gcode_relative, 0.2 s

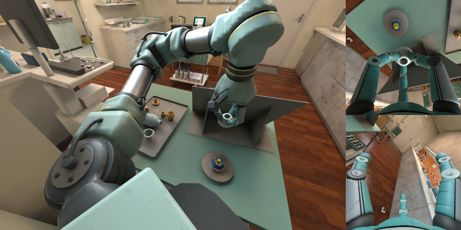R 295 -501 234, 90 43 -7, 42 -83 37, 142, tips 0 -82 147, 71 41 147, -71 41 147. L 401 184 268, 18 1 -98, -51 86 -9, 22, tips 0 20 146, 16 -9 146, -16 -10 147. Base. Head 50 42. Camera 77 62 547, 48 57 -67, 77 -64 0

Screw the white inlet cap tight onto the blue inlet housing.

T2 G91 G1 X-2.8 Y-10.0 Z-44.8 A0.2 B2.8 C-0.4 S7.5
